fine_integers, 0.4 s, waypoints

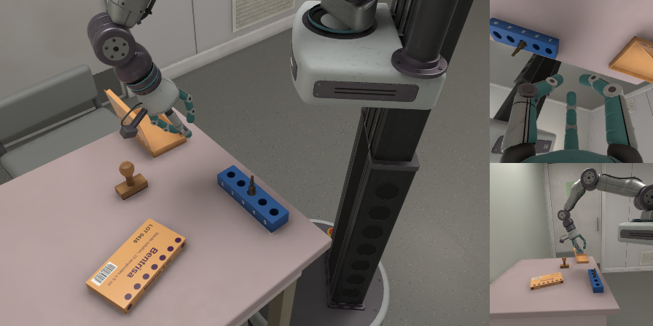R 353 164 1029, -36 -20 -91, 49 -87 0, 26, tips 0 -20 123, 17 10 123, -17 10 123. Camera 184 796 1563, 5 -71 -70, -100 -8 0
35257,16382,102870,28730,7457,-6275,2598,0,-1985,12311,1689,975,12303,-1708,986,12321

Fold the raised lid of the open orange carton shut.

42685,11199,103539,30642,5247,-2602,3805,0,-2594,12312,2193,1335,12304,-2198,1338,12322
